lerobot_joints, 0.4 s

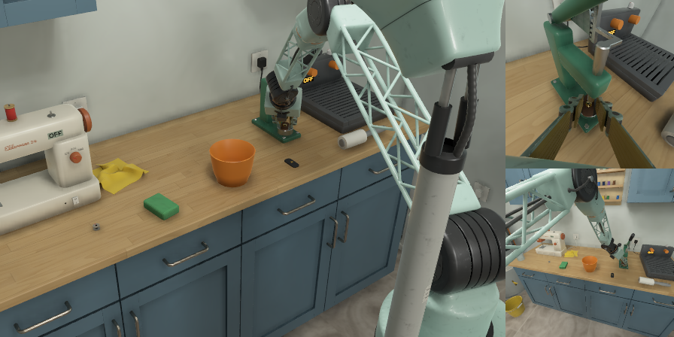R joints 18 62 80 85 -18 -64, 1063 -452 69, 48 -48 -73, -71 -70 0, 33. Torso joints 266. Camera -395 814 1093, 67 -51 -54, -60 -80 2
{"j1.pos": 18.4, "j2.pos": 61.8, "j3.pos": 80.2, "j4.pos": 85.1, "j5.pos": -18.0, "j6.pos": -64.4, "grip.pos": 19, "t1.pos": 265.6}

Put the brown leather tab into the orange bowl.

{"j1.pos": 18.1, "j2.pos": 61.2, "j3.pos": 81.4, "j4.pos": 83.6, "j5.pos": -18.2, "j6.pos": -62.8, "grip.pos": 10, "t1.pos": 265.6}
